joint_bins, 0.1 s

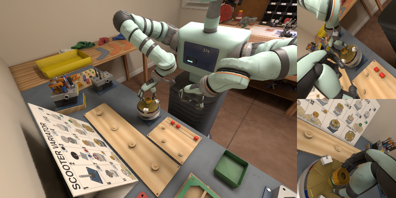R joints 116 42 -102 126 -141 107 -72, 416 -80 132, 0 1 -100, 84 -55 -1, 39, tips 12 13 104, 20 64 105, 5 65 106. L joints -51 142 64 110 164 -54 -42, 405 137 223, 0 0 -100, -1 100 0, 28, tips 13 -11 90, 13 -67 91, 5 -37 63. Torso joints 231. Base. Camera 770 292 580, -52 -54 -66, -70 71 -4

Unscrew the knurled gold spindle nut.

126 120 131 111 141 145 146 123 128 128 128 128 128 128 128 128 128 128 128 128 128 128 128 128 89 128 128 128 128 128 128 128 128 128 128 128 128 128
